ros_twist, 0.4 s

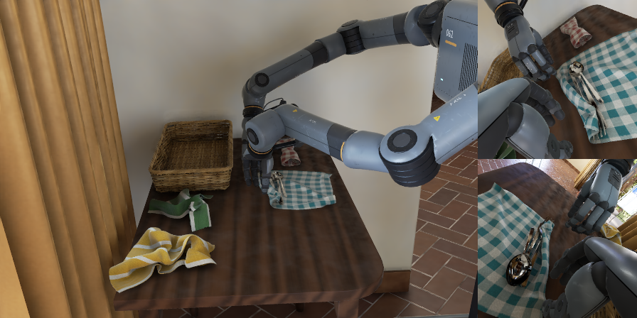R 575 -273 52, 1 0 -100, 15 99 0, 32, tips 17 22 123, 26 70 125, 6 71 124, -15 71 121. L 575 -93 67, 0 1 -100, -17 99 1, 32, tips 17 -22 124, 26 -70 125, 6 -71 125, -15 -71 121. Base. Camera 646 1064 648, -1 -92 -40, -100 3 -4

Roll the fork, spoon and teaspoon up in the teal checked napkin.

right_twist: {linear: {x: 0.005, y: -0.001, z: -0.018}, angular: {x: 0.00, y: 0.00, z: 0.11}}
right_gripper: {position: 0.032}
right_thumb: {thumb_x: 0.000, thumb_y: 0.000, thumb_z: 0.000}
right_index: {index_x: 0.000, index_y: 0.000, index_z: 0.000}
right_middle: {middle_x: 0.000, middle_y: 0.000, middle_z: 0.000}
right_ring: {ring_x: 0.000, ring_y: 0.000, ring_z: 0.000}
left_twist: {linear: {x: -0.019, y: -0.020, z: -0.011}, angular: {x: 0.00, y: -0.02, z: -0.02}}
left_gripper: {position: 0.032}
left_thumb: {thumb_x: 0.000, thumb_y: 0.000, thumb_z: 0.000}
left_index: {index_x: 0.000, index_y: 0.000, index_z: 0.000}
left_middle: {middle_x: 0.000, middle_y: 0.000, middle_z: 0.000}
left_ring: {ring_x: 0.000, ring_y: 0.000, ring_z: 0.000}
cmd_vel: {linear: {x: 0.000, y: 0.000}, angular: {z: 0.000}}
